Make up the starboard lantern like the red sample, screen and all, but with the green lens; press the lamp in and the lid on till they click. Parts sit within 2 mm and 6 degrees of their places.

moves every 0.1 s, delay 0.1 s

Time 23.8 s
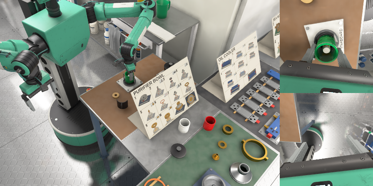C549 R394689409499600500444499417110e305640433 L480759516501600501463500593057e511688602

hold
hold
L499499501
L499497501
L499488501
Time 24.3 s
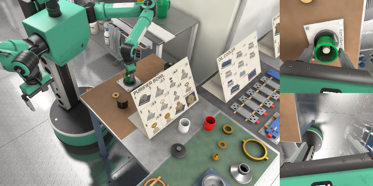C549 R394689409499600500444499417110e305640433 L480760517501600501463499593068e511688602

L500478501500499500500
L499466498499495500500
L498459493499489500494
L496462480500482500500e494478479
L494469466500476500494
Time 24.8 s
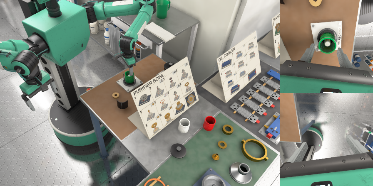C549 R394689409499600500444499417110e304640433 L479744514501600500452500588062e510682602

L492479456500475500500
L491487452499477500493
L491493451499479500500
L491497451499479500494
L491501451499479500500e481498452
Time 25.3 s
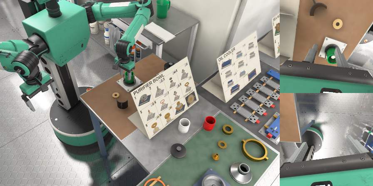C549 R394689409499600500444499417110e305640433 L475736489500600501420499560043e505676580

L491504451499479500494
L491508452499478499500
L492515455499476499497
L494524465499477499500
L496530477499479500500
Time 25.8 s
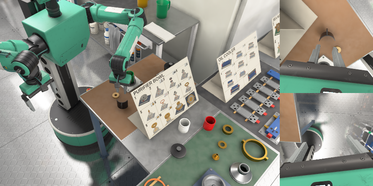C549 R394689409499600500444499417110e305640433 L470741464500600501403500522034e494677556

L499527489499486500500
L500520497
L500510501499499499500
hold
L500500501
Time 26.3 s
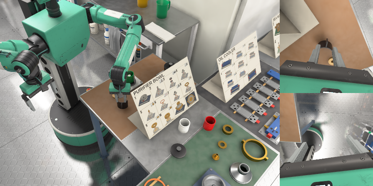C549 R394689409499600500444499417110e305640433 L470752459500600500400500506034e490683549

hold
hold
hold
L499509502500501500494
L498519501
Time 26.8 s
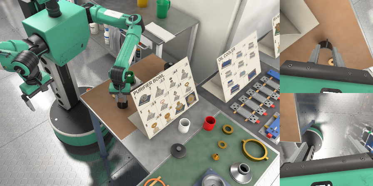C549 R394689409499600500444499417110e305640433 L470752459500600500400500506034e491683549

L498524501
L500523501
L500520502
L500517502
L499510501
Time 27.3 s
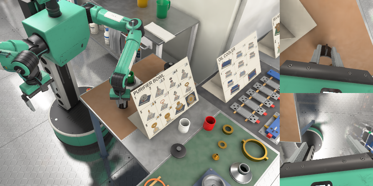C549 R394689409499600500444499417110e305640433 L469764459500600500400500507028e491690548

hold
hold
L500498502500500500472
hold
hold
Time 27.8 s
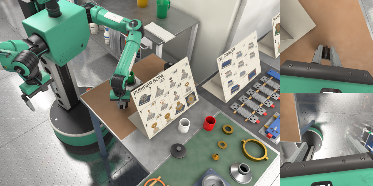C549 R394689409499600500444499417110e305640433 L469766459500600500400500507011e490691548

hold
hold
hold
L500488501
L500476501
L500465501
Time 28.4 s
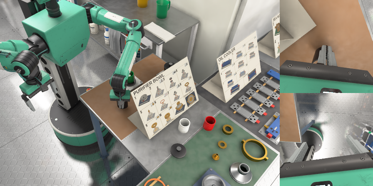C549 R394689409499600500444499417110e305640433 L469765459500600500400500507004e491690548

L499459502
L500453504500502500500
L500451507500504500500
L501453516500505500500
L502456526500506501500e509476523
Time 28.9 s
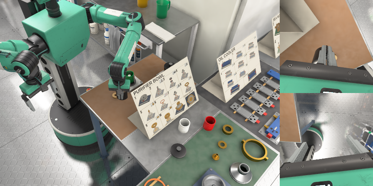C549 R394689409499600500444499417110e305640433 L470743460500600500400500510004e491679551

L505466537500506501500e514479532
L506476546500506500500
L506488552500506500500
L506497553501506500500
L506506552501506501500
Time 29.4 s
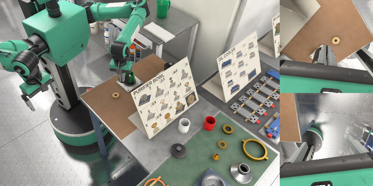C549 R394689409499600500444499417110e305640433 L472728480501600499402501521004e499669570

L506513549501506501500
L505523541501505500500
L504530530501505500500
L502528516500504500500
L500521507500502500500
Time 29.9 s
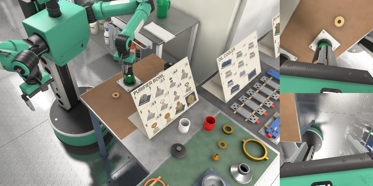C549 R394689409499600500444499417110e305640433 L475736502500600500405500531004e507674589

L499511503
hold
L500499501
hold
L500499502
L501500504
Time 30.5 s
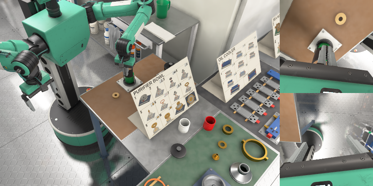C549 R394689409499600500444499417110e305640433 L475742503500600500405500532004e508677590

L502503506500499500500
L502510505e502503504
L501517503e502506501
L500524501
L500529501
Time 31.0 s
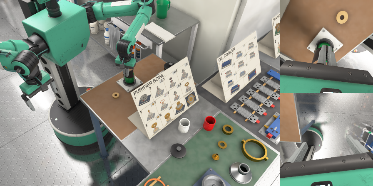C549 R394689409499600500444499417110e305640433 L476746505500600500405500532004e508678591

L500524501
L499517502
L499508502499500500500
hold
L500499501
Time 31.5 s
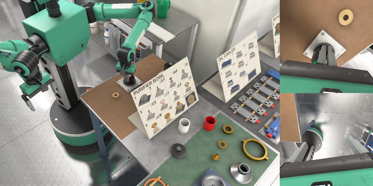C549 R394689409499600500444499417110e304640433 L476758505500600500405500532004e509684590

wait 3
L500499502
L500500503
L500502502
L500504502
L500505502
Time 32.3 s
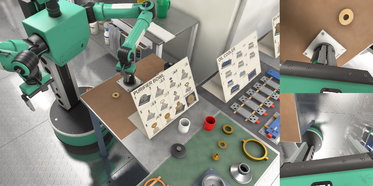C549 R394689409499600500444499417110e305640433 L476758505500600500405500531004e509684591

L500505502
L500505502
L500503501
hold
hold
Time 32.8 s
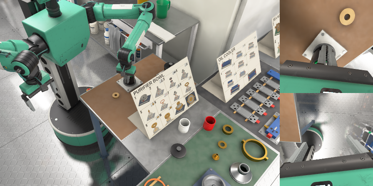C549 R394689409499600500444499417110e305640433 L476760505500600500405500531004e509686590

L500499501500500500500
hold
hold
hold
L500499502500500500514
hold
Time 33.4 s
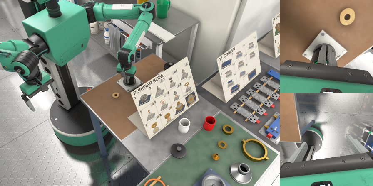C549 R394689409499600500444499417110e305640433 L476760505500600500405500531004e509686590

hold
hold
hold
L499491501
L499480501
L499466502499501500503
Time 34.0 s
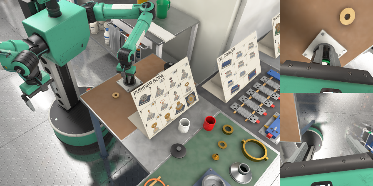C549 R394689409499600500444499417110e305640433 L476759505500600501405499531018e509685590

L497458505499501500522
L492456513500500500500
L486460523500500500521
L483470528500500500500e498482519
L483481528500500500510
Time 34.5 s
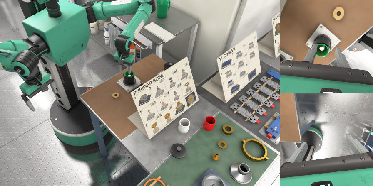C549 R394689409499600500444499417110e304640433 L473739510500600500405500532061e508675597

L487490523
L491494516
L495497509
hold
L499500502
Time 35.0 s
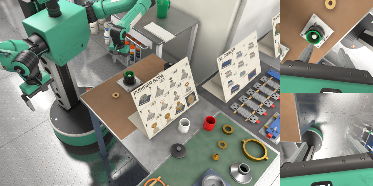C549 R394689409499600500444499417110e305640433 L467733520500600499405500532071e508671604

hold
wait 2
B500499501
B499497506
B497494514
B494491522
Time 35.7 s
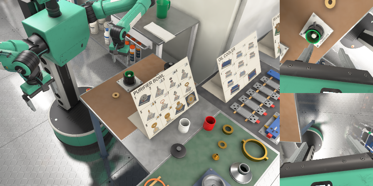C549 R395689409499600500445499417110e305640433 L467733521500600500405500532071e507671604

B493488530
B492485538
B490482545
B488478552
B487476557
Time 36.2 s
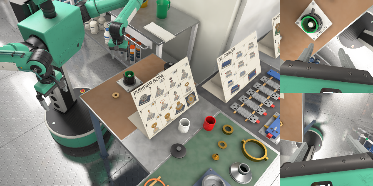C549 R409689410499600500457499410110e315640423 L464734531500600500402500518071e495671618

B487473563
L499499501 B486471569
B485469574
B483468577
B483466579
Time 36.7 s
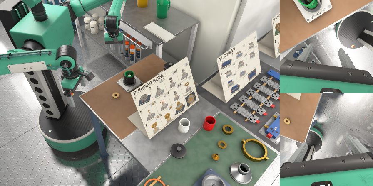C549 R432689418499600500480499402110e337640407 L456733548500600500400500493071e465671639

B483465583
B483465584
B482464585
B482464585
B483465584
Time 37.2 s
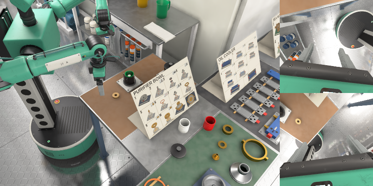C549 R457689435500600499511499401110e369640395 L439733566500600500407500463071e421671656

B483465582
B483465581
B484467578
B485470573
B485471569
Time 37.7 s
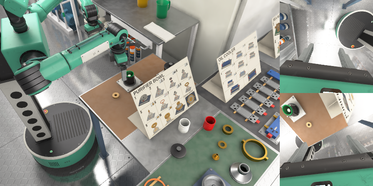C549 R475689457500600499540499408110e403640394 L420733578500600500422500437071e375671658

B486473564
B488475559
B489478552
B490481546
B491485538
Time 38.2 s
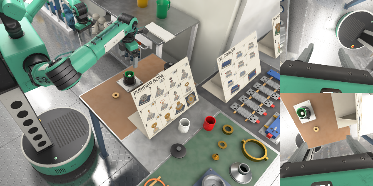C549 R484689476500600499559499419110e429640400 L404733582500600500438500422071e341671650

B493487531
B495490523
B497494516
hold
hold
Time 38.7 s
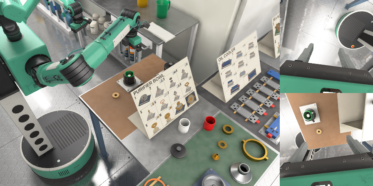C549 R486689485500600499566499425110e440640405 L397733583500600500445500416071e326671644

hold
hold
hold
R502489494
R507480487500499500490
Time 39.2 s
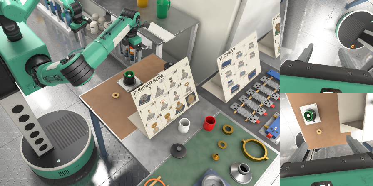C549 R486689485500600499566499425110e440640405 L396733583500600500445500416071e326671644

R516479473
R524485460500499500487
R529493453
R530499451500499500492
R530503452
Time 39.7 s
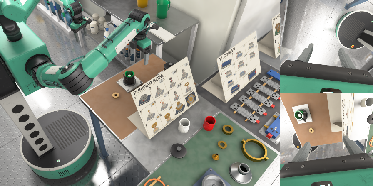C549 R498681467500600500567500426085e439645398 L396733583500600500445500416071e326671644

R529505453499499499493
R529510453e500510492
R529514453499499499494e498504495
R528517454e502509496
R527521455499499499495e505516495
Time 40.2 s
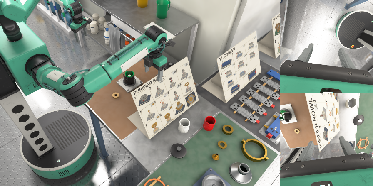C549 R515687442500600500569500427072e439653392 L396733583500600500445500416071e326671644

R526525456e508517496
R526528457499499500496
R525531459
R524533460499500499496
R523535462
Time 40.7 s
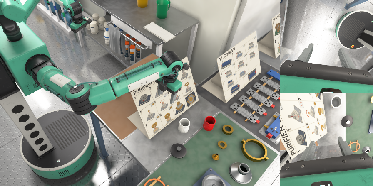C549 R529701420499600500570501428059e443663390 L397733583500600500445500416071e326671644

R522537463500499499496
R520540465
R519542467499499499497
R517545471
R515548474499499499500
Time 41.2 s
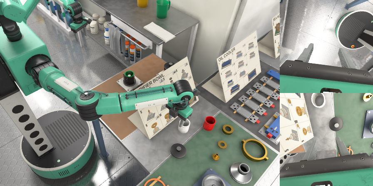C549 R541722402500600500571501429052e448674390 L397733583500600500445500416071e326671644

R512551479
R509551483
R505551488500499499500
R502547492500499499497
R500536496
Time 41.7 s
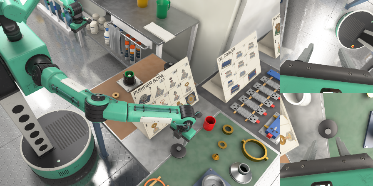C549 R547750393500600500572501431052e454682394 L397733583500600500445500416071e326671644

R499524499
R498511501
hold
R498498500500500500500
R498498500
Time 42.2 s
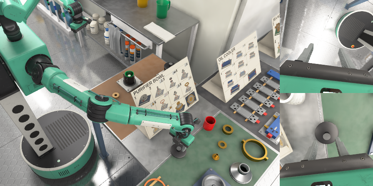C549 R548759392500600500572500431049e456686395 L396733583500600500445500416071e326671644

hold
hold
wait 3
R496497501
hold
R496497501
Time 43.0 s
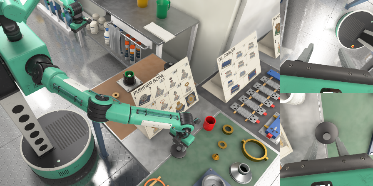C549 R548759392500600500572500431049e456686395 L397733583500600500445500416071e326671644

hold
hold
hold
R500505500500500500496
R502511500500500500495
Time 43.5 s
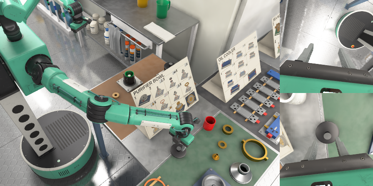C549 R547759393500600500572500431046e455686395 L396733583500600500445500416071e326671644

R502515500
R501516500
R498514500
R498510500
R498505500
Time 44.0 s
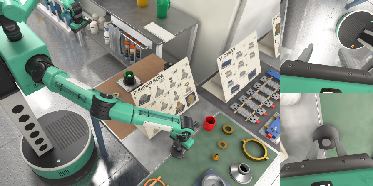C549 R549768393499600500572501431044e459687399 L397733583500600500445500416071e326671644

hold
hold
R498497501500500499460
R497498500500500500460
R497498500500500500460
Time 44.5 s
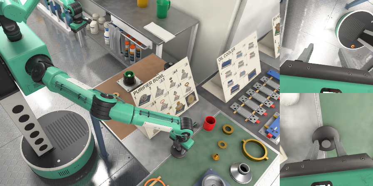C549 R549769393500600500572500431031e459688399 L397733583500600500445500416071e326671644

R498498500500500500477
hold
hold
hold
R498487500
R498474501
